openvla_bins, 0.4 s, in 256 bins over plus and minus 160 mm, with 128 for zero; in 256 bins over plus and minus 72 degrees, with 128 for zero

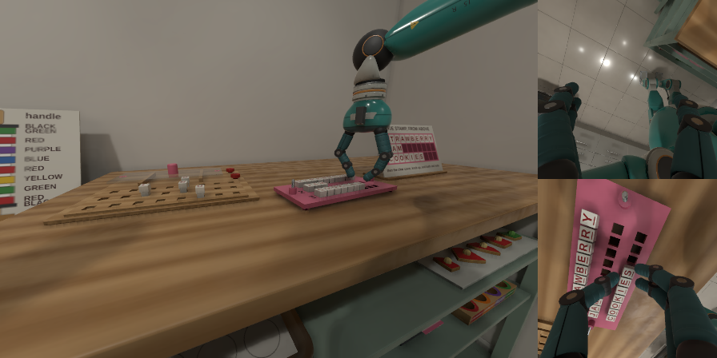R 203 -16 400, 1 97 23, 74 15 -66, 20, tips 0 -19 145, 12 18 146, -12 18 147. L -368 -71 -222, 0 97 24, 70 -17 70, 126, tips 0 75 145, 12 -74 147, -12 -74 147. Base. Head -46 14. Camera 135, 0 -97 -24

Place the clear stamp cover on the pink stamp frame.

75 101 134 128 134 131 66 128 123 128 128 133 128 128 133 127 128 128 128 128 128 128 255 128 128 128 128 128 128 128 128 128 128 128 128 128 128
